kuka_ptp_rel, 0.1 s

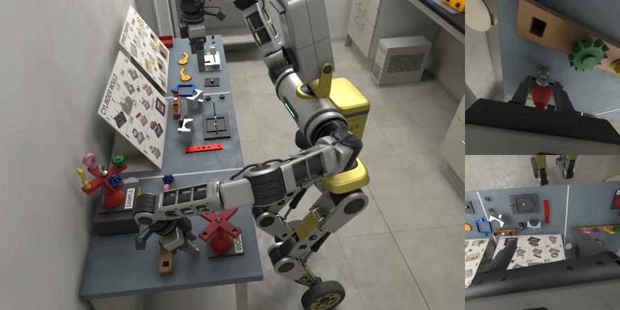R joints 161 30 -126 84 -34 105 -138, 361 -181 362, 0 0 -100, 0 100 0, 110. L joints 106 27 -129 53 -51 100 15, 498 278 43, -44 1 -90, -2 -100 0, 43. Torso joints 337. Base. Camera 511 887 915, -17 -72 -67, -96 26 -4

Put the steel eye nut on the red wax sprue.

L: PTP_REL {A1 -0.25, A2 -0.03, A3 -0.01, A4 0.04, A5 -0.05, A6 -0.27, A7 0.05}
